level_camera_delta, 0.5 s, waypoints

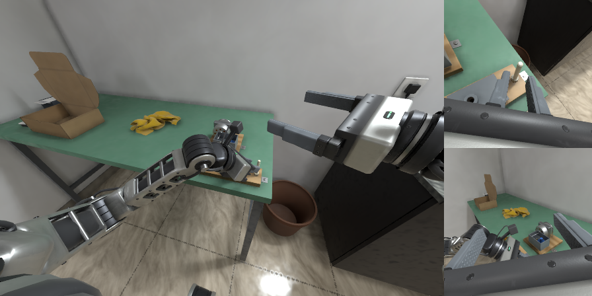R 127 109 238, -66 7 75, 73 -15 66, 110. L 92 328 324, 67 61 42, 53 0 -85, 27. Camera 410, 0 62 78, 100 0 0

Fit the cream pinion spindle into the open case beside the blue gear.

R500500500 L527519518
